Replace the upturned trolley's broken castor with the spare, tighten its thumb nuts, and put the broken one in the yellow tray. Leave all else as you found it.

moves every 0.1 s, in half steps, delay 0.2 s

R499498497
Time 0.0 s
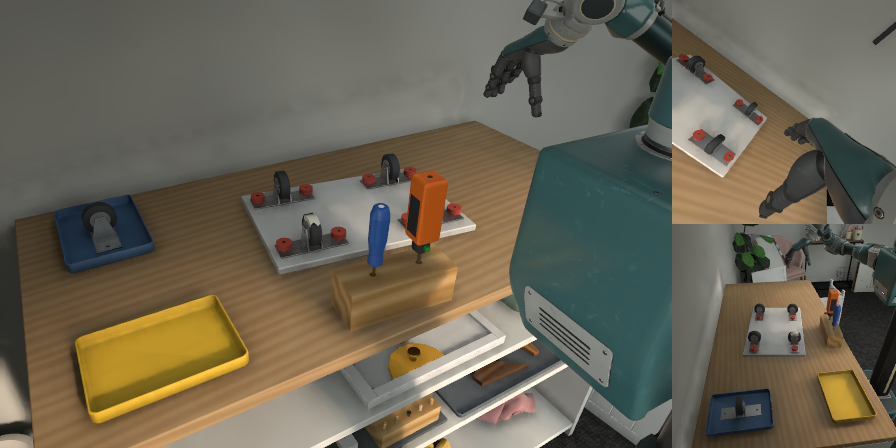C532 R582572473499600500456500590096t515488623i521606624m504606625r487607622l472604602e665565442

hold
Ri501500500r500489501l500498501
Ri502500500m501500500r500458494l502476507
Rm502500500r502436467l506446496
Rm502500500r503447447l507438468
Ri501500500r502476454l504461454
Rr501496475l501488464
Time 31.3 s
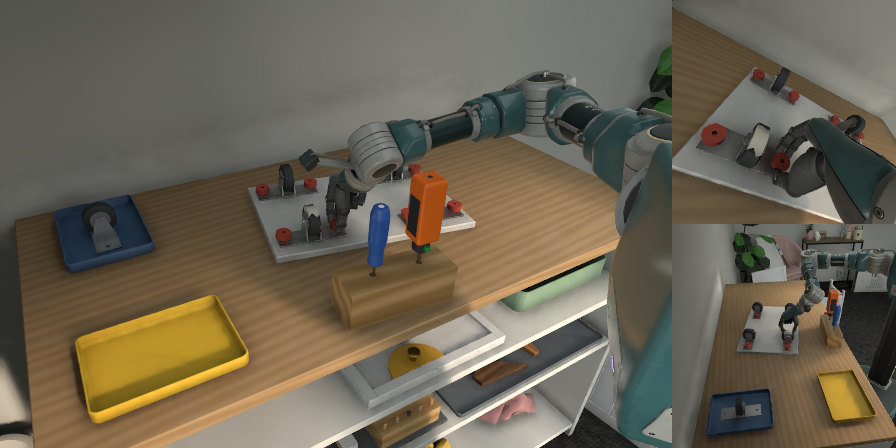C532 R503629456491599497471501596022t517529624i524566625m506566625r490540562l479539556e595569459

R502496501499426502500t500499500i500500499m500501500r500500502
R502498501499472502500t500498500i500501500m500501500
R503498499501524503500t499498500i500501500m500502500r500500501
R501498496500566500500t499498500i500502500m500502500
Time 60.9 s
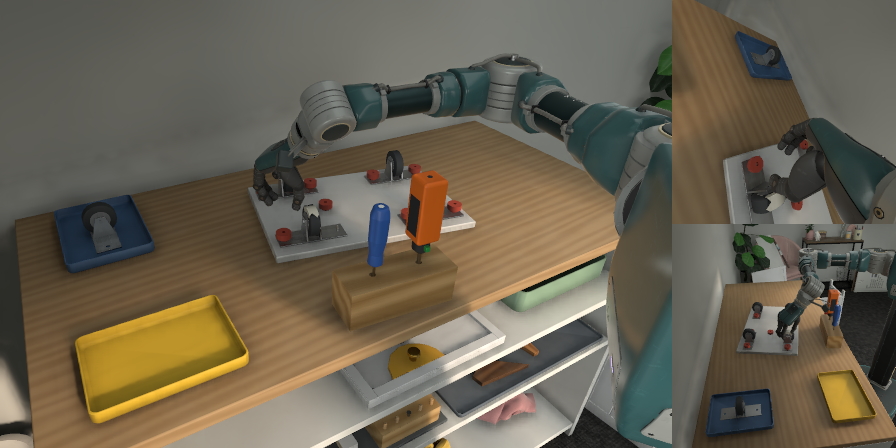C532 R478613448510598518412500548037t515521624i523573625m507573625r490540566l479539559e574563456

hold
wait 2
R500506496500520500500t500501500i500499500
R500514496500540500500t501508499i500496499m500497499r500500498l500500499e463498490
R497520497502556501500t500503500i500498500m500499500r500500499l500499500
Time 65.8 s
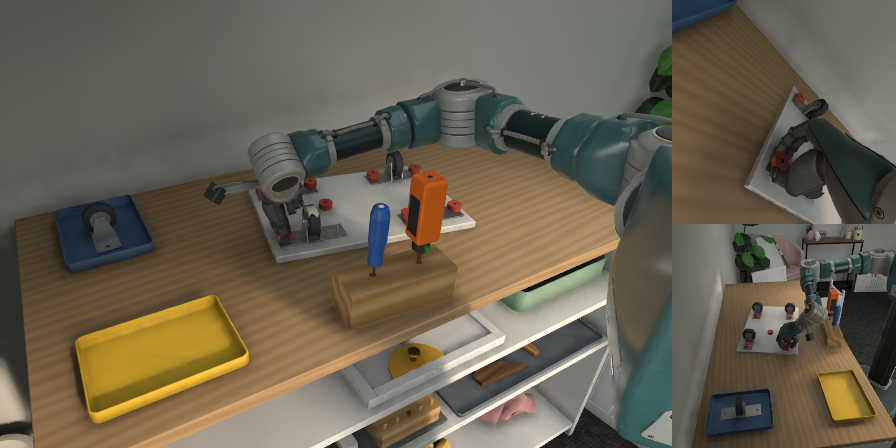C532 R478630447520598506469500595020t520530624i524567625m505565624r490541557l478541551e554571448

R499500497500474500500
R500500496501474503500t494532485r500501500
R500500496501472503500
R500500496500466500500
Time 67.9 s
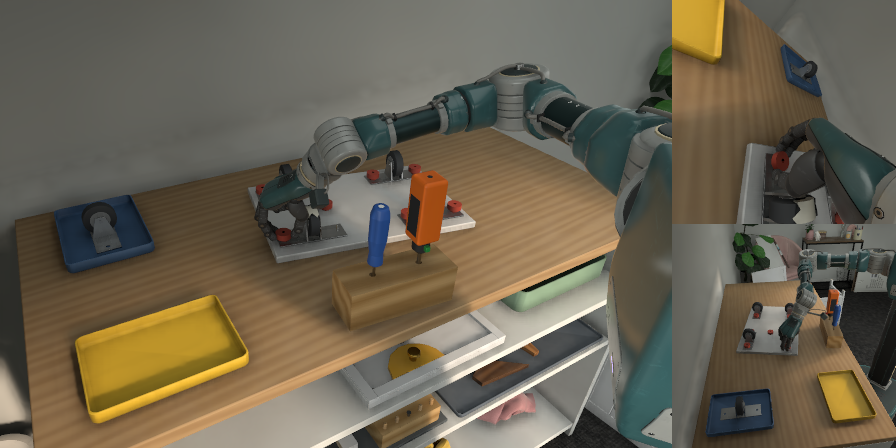C532 R478629447502598521401500512024t514529624i524567625m507568625r490544555l478542551e580567458

R496500499501604498500t499497500i500502500m500503500e419508476
R494498498502616501500i499502499m500501500
R494496500504618501500e399512457
R497498501503618499500t501498500i499500500m500499500r500499502l500499501
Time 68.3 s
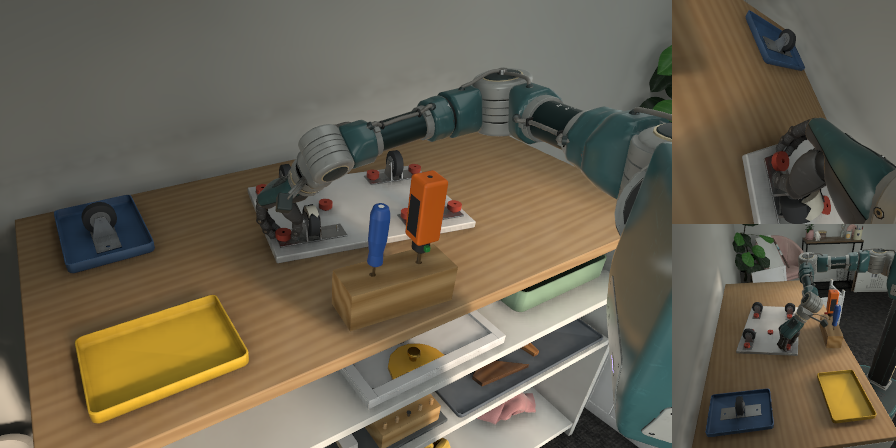C532 R478630447513598516419501558028t512526624i525569625m507570625r490544555l478542551e570568455

R497496501503614499500t504503500i500499500m500498500r500497511l501497509e409514446
R501498498501594498500t504504500i500497500m500495500
R501496498501560498500i500496500e451498467
R501498496501498498500e494480498
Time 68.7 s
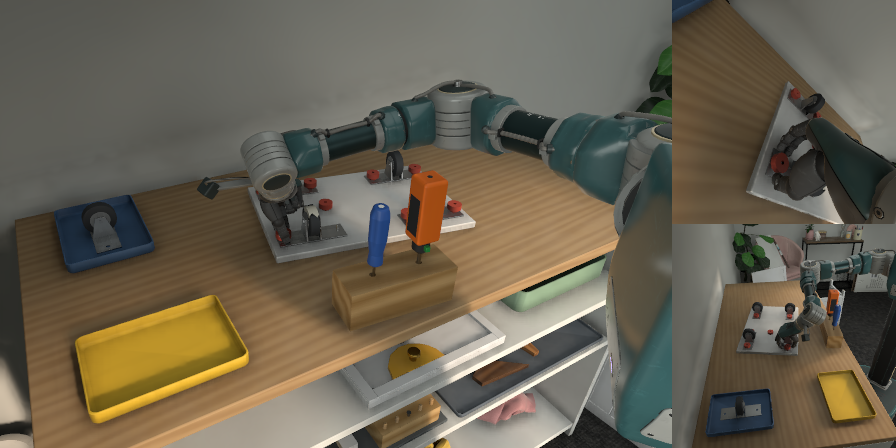C532 R477630447520598501492500600031t513524624i524570625m507570625r490542558l478540553e550571445

R502498494500438500500t501507499i500499500m499497499e536478528
R505498493500402500500t502523492i499491497m499489495r500500497l500501498
R505498493500388500500t503536484i498484494m499483492
R504498495498382499500t503536483i498483494m499482492l501500497
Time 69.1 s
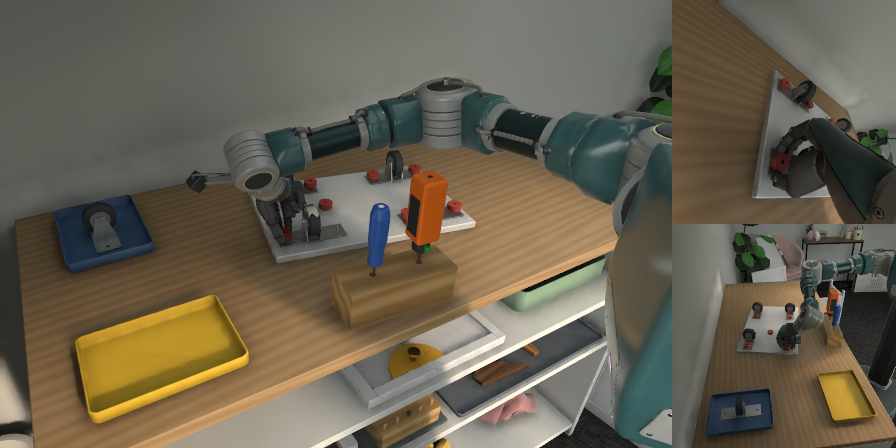C532 R477629447521598501496500600025t516527624i524567625m507567626r490541566l479539559e548569445

R504498495498382499500t502534485r500500497l501500498
R506498496499386502500t501531487i497484495m500484493l501500498
R505498498499392502500t500523492i498488497m501488496e587492524
R505498498499420502500t500509497i499495499m500495498r500500501
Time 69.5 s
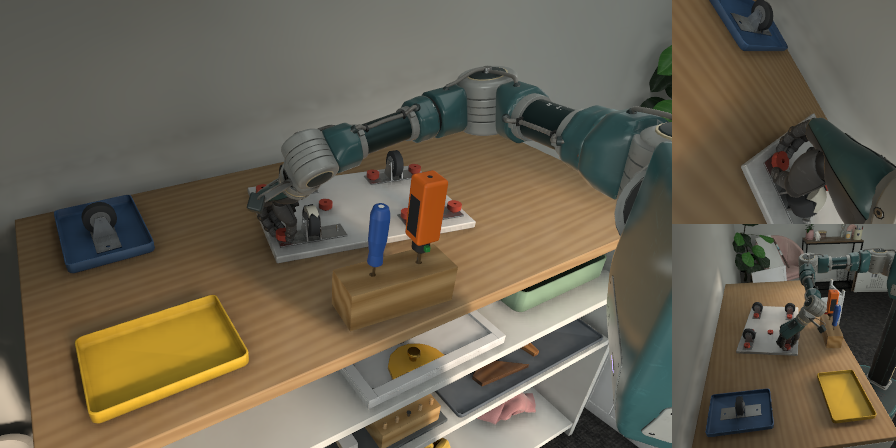C532 R478629447514598516422501563020t517531624i524566625m505566625r490541563l479539557e568567454

R503498499499454502500t501500500i501500500m499500500l500500501
R501498498499480502500t500499500i500501500m499501500
Rt500499500i500502500m500501500r500500501
Rt500499500i500502500m500502500
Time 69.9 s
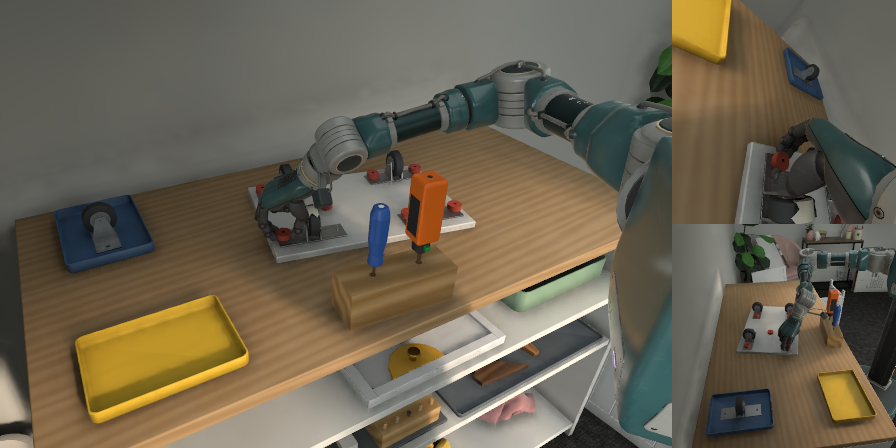C532 R478629447502598521400500509023t516529624i524567625m505567625r490540562l479540556e580566458

Rt500498499i500502499m500502499
R501498498500502500500m500502499
R501498498500522500500i500499500m500501500
R499500497500546500500t499497500m501500500r500500501l500500501
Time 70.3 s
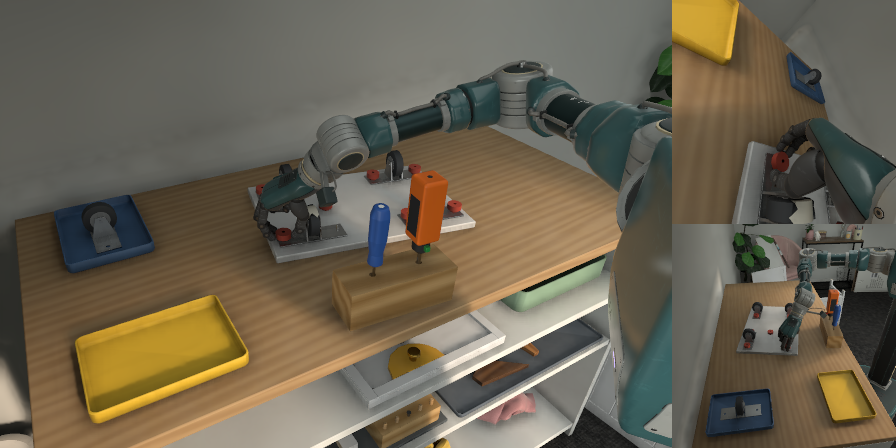C532 R478629447501598521400500506028t517527624i524569624m505569625r490540563l479540557e581566458

R495500496501578498500t499497501i500500501m501500501r500500502l500500502
R494498498501602498500e419510476
R494498500502614501500
R496498500502618501500e399514457
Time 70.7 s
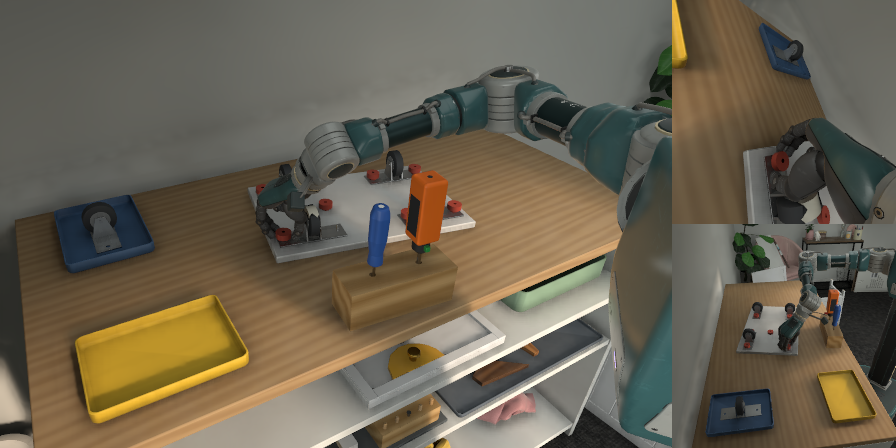C532 R478629447510598518412501548031t516524624i524569625m506570625r491540564l479540558e575567456

R497500501503618499500t499500500i499501500r500500501l500499501
R499496502503616497500t499502500i499498500m501498500e408516446
R500498500501596498500t499504500i500495500m501495500
R501496498501568498500t500504500i500496500e448500464
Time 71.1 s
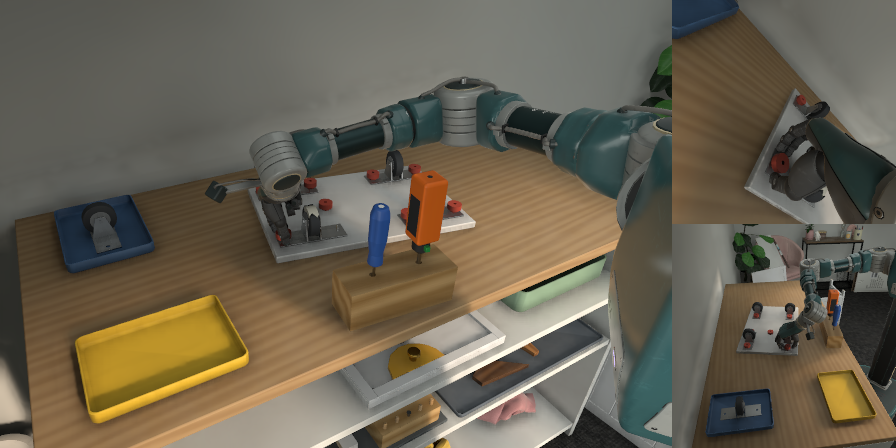C532 R477629447520598504479500598032t515523624i524570625m506570625r491540565l479539559e555570448

R503498497501518498500i500499500m500498499e483486489
R502498494501468498500t502516495i499494498m499492496r499500498l500501499
R504498495500424500500t503529489i498486495m499485493r500500497l501500497e548478536
R505498493500396500500t503533486i498484494m499483492
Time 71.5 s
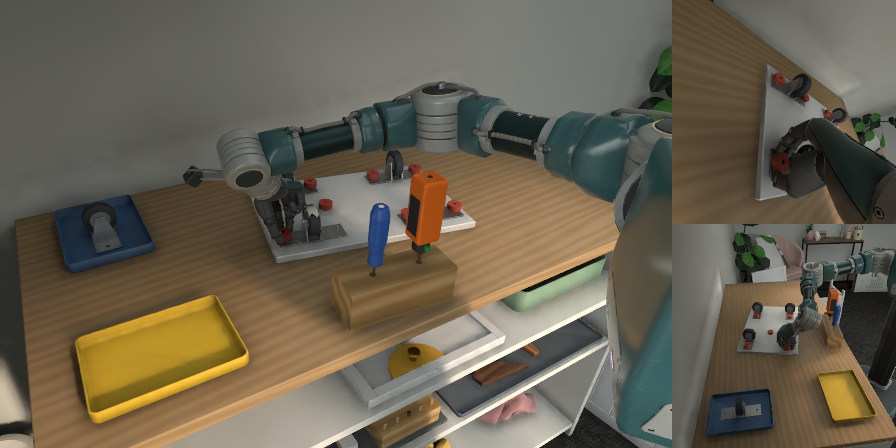C532 R477629447521598497512500599026t515527624i524567625m507568626r491540566l479539559e545570442

R504496495500386500500t502530488i498485495m499484494r500500497l501501497
R504498495498382499500t502533485i497483494m499483492r500500497l501500497
R506498496497382501500t502531487i497485495m500484493
R508498497499384502500t501523491i498489496m501488495r500500498l500500498
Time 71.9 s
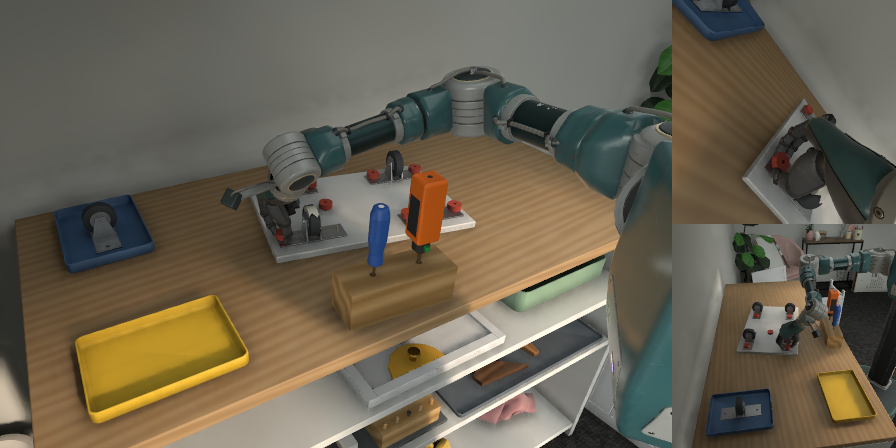C532 R478629447517598512441500581021t516530623i524565625m505566625r490540562l479539556e558567450

R507498499499404502500t500509498i500495499m501495499r500500501l500501500
R504496500499432502500t500499500i501500500m499500500l500500501e548492510
R501498498499482502500t500498500i500501500m499500500
R499500497500532500500t500498500i500501500m499501500l500500501
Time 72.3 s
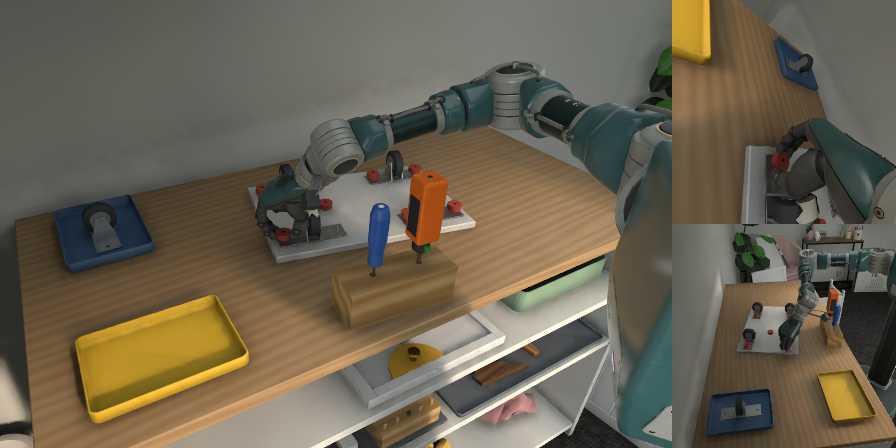C532 R478629447504598521402500518022t516530624i524567625m506567625r491540561l479540554e577566457

R496500499500576500500t499498500i500502500m500502500e449506488
R496498500500604500500m500502499
R496496500502614501500
R496496500503618499500i500499500m500500499e399512457
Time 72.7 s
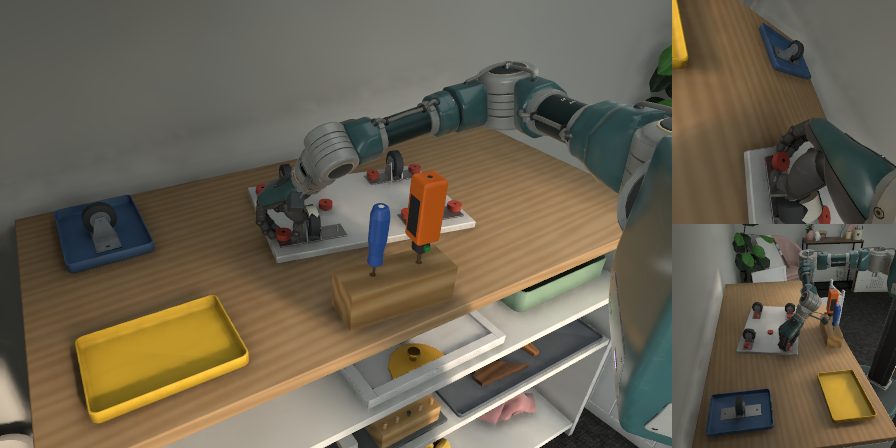C532 R478629447510598517412500548027t516527624i524569625m505569625r491540562l479540555e574566456

R497498501503618499500t500498500i499500500m501500500r500500502l500500502
R497496501503616499500t499500501i499499501m502500501r500500504l500499504
R499498502503596499500t499503501i500496501m501497501e427516451
R500498500501566498500i500496500e446498463
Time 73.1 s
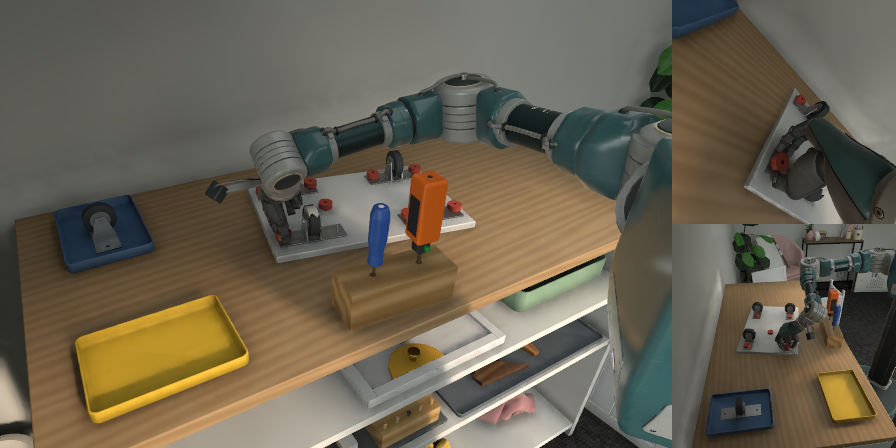C532 R477629447519598504479500598029t516525624i524569625m505570624r491540563l479540556e555569448

R501498496501504498500t500504499m500498499e491482494
R504498495501442498500t501514496i499493498m500494498r499500498l500501499e533478526
R507498494500404500500t502522493i499489497m500489496r500500497l501500497
R505498493498390499500t501522492i498488496
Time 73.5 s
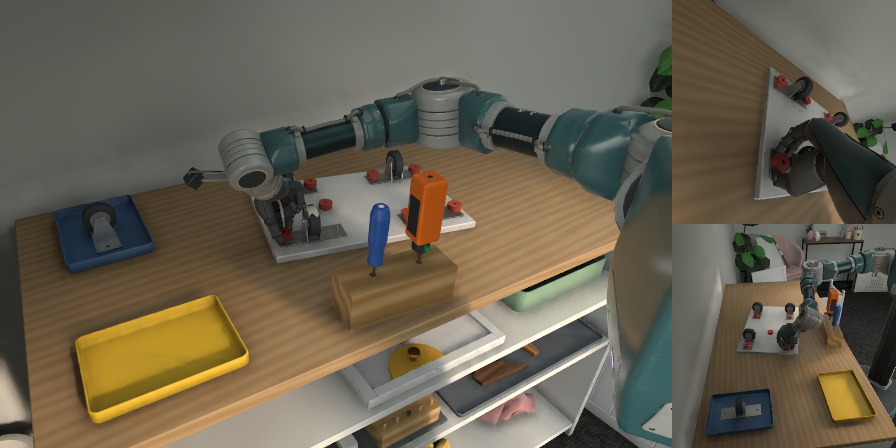C532 R477629447521598499505500600025t515528624i524567626m506568625r491540566l479539559e545569442

R506498496498384499500t500521493r500500497l501501497
R506498496500382500500t500519494i498489497r500500497l501500497
R508498497499384502500t500518494i499490497m500492497e596490534
R507498499497390501500t499515496i499492498m500493498r500500498l500500498
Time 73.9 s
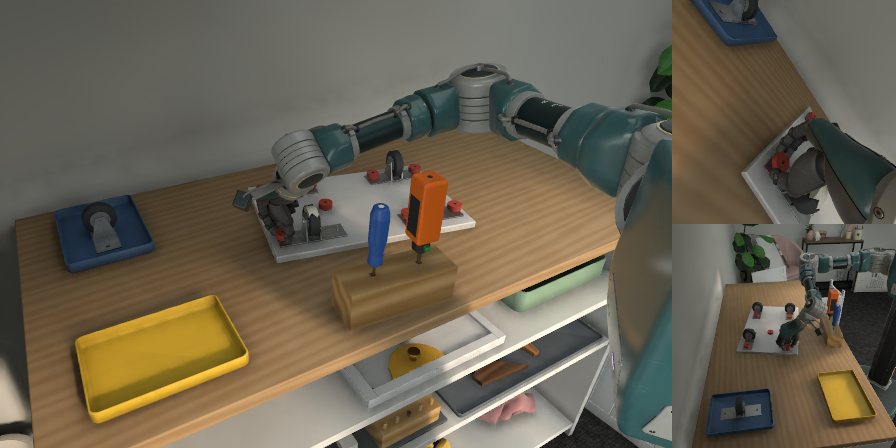C532 R478629447516598514431501572022t516529624i523566625m506567625r490540562l479539556e561566452

R506498500499418502500t500506498i499496499m500497499r500501500l500501500
R504498500499452502500t500499500i499500500m499500500r500500501l500500501
R503498499499478502500t500499500i500501500m500501500r500500502
R500498500500492500500t500498500i500501500m500501500l500500501
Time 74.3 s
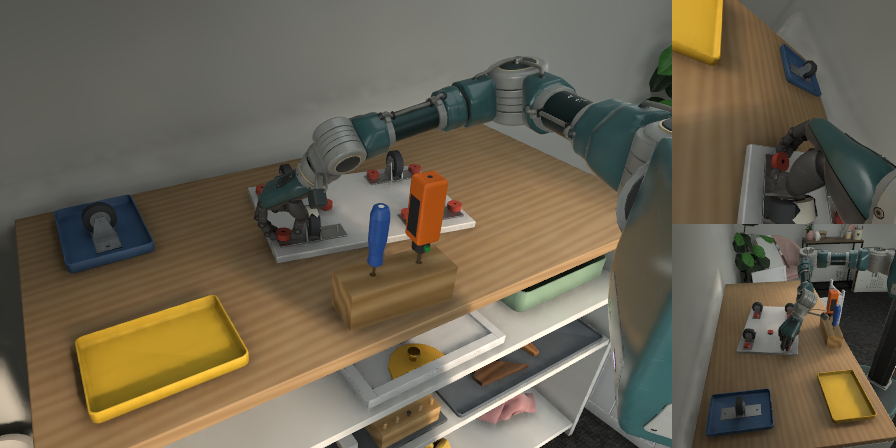C532 R478629447503598521401500512023t517529624i524567625m507567625r491540560l479540554e578564457

R500498500500498500500t499498500i500502500m500502500
Rt499497500i500502500m500503500
Rm500502500
Rm500500499
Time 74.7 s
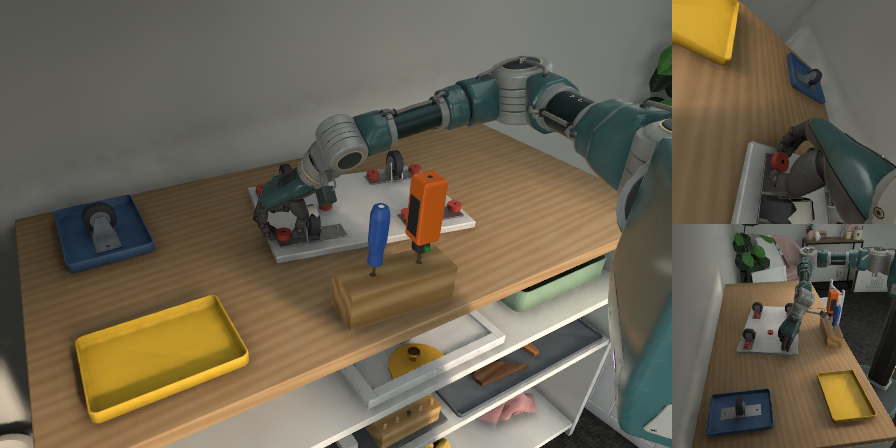C532 R478629447501598521400500506028t517526624i523569626m506569625r491540562l479540555e580564458

R501500498500510500500t499499500m500499500r500500502l500500502
R501500498500532500500t499499500
R500498496500558500500
R496498494501588498500t499499500m500501500r499500502l500500502e436506483
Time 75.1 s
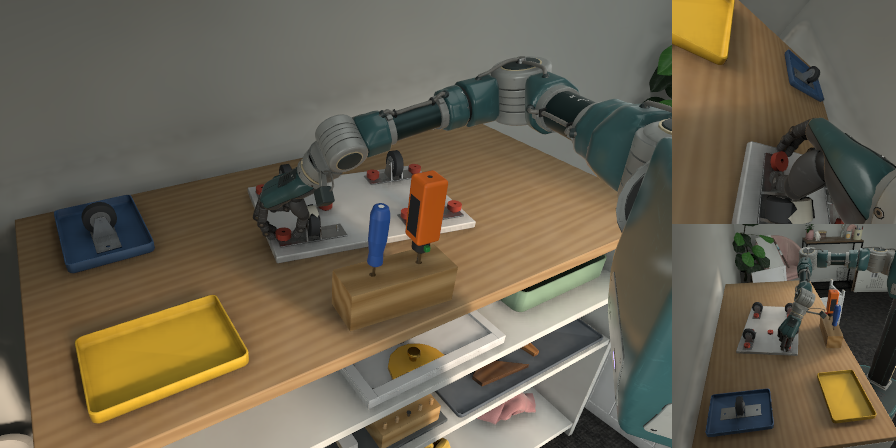C532 R478629448503598520401500512031t516524624i523570626m506570625r491540563l479540556e580564458

R494498498503608499500
R494498500502616501500r500500502e398508463
R496500500502618501500r500500501
R497494501503618499500l500499501
